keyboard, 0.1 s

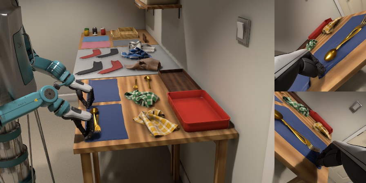R -218 589 1044, 11 99 1, 99 -11 12, 0, tips 14 48 124, 22 49 125, 4 46 125. L -255 588 1328, 10 99 1, -99 10 -13, 0, tips 13 -46 123, 21 -49 125, 4 -46 125. Base. Camera 603, -1 37 93, 100 3 0

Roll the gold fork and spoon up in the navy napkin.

R> d1 r1 L> r1
